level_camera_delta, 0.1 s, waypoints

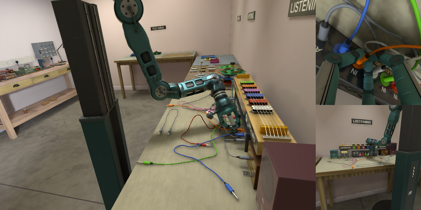R 314 462 751, 36 92 -15, 12 11 99, 7, tips 0 -17 153, 7 4 150, -9 5 150. Base. Camera 505, -4 38 92, 100 10 0

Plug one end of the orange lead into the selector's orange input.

R498498500500500498493t500506495i499500497m503498496 B500500500
